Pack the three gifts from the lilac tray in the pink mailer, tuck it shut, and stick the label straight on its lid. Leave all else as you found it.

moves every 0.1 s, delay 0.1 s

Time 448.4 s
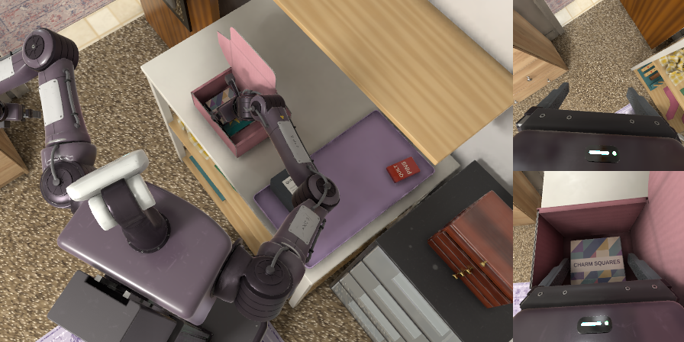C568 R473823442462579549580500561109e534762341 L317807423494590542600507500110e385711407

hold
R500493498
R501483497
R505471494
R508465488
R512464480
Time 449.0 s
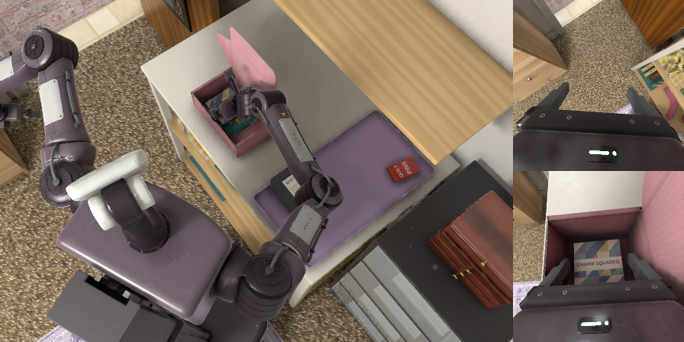C568 R474816440463579549579500561110e537760341 L317807423494590542600507500110e385711407

R514469472
R517478463501503500500e527503476
R519486458501507500500
R521494455501510500500
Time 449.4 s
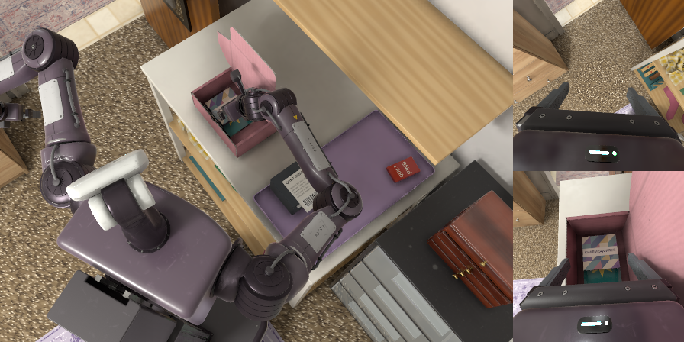C568 R480802429464578551581499559110e548758334 L317807423494590542600507500110e385711407

R522497455502513500500
R524499456503515499500
R526500457503515499500
R530501462503516500500
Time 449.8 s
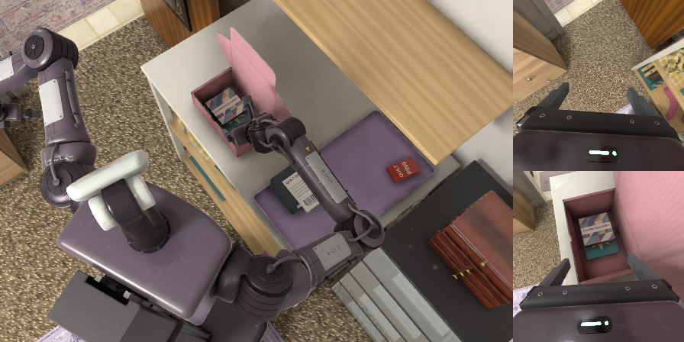C568 R489800410475577559590497543110e559762317 L317807423494590542600507500110e385711407

R535502469503517500496
R539503479503517499500
R542505486503517499493
R544506491503517499500
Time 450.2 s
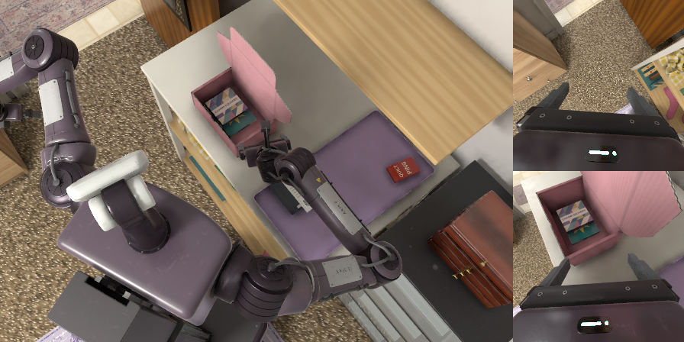C568 R504800397491574567598494519110e567761300 L317807423494590542600507500110e385711407

R544506493503517499496
R544505494503517499500
R545506495503517499497
R545506495504517499500
